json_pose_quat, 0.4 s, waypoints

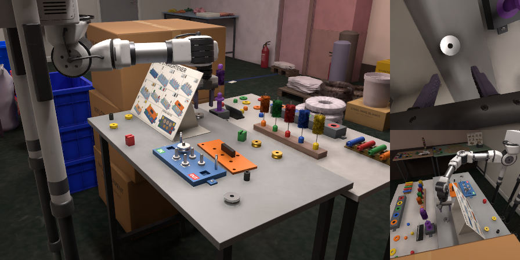R 794 159 74, -1 0 -100, 99 -14 -1, 60. Base. Camera -27 -1035 550, 50 78 -38, 84 -55 0
{"arm": {"position": [0.794, 0.159, 0.074], "rotation": [0.001, -0.753, -0.657, 0.003], "gripper": 0.060}, "base": [0.000, 0.000, 0.000]}

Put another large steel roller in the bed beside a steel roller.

{"arm": {"position": [0.800, 0.204, 0.055], "rotation": [0.001, -0.753, -0.657, 0.001]}}
